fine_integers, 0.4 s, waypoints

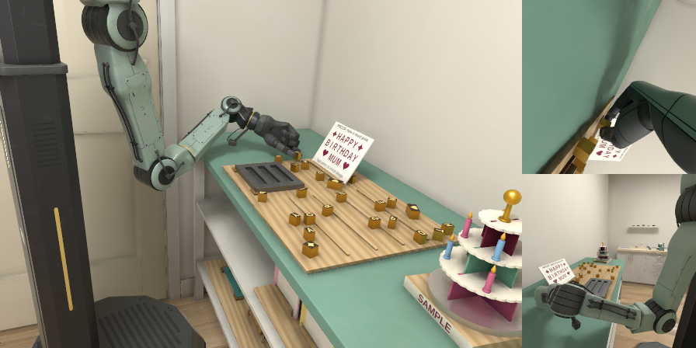R 605 -100 37, 4 -94 -33, 98 10 -15, 3, tips 21 41 148, 22 71 151, 8 54 75, -13 52 67. Base. Camera -247 -986 452, 58 72 -38, 79 -61 6
60498,-9959,3733,13097,16113,-11044,253,2063,4081,14799,2174,7109,15062,831,5379,7546,-1340,5163,6734,0,0,0

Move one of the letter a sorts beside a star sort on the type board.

60591,-10218,3677,13441,15805,-10399,0,2176,5035,14536,2315,6088,14719,829,5378,7532,-1339,5172,6737,1,0,3
